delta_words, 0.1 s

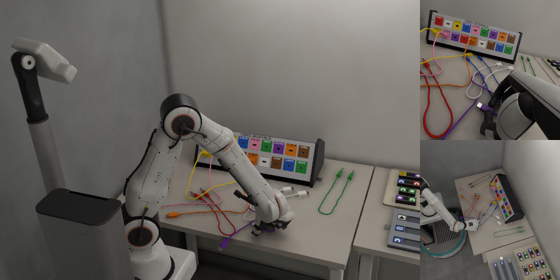R 95 1175 1414, -31 93 21, 56 0 83, 1, tips 26 51 155, 26 82 156, 9 64 89, -14 61 79, -31 59 72. Base. Camera 1178, -3 50 87, 100 7 0

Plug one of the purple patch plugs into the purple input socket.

R left 2 down 3 tipaway 0 close 1t500506497i501494497m500501499r500501500l501500500
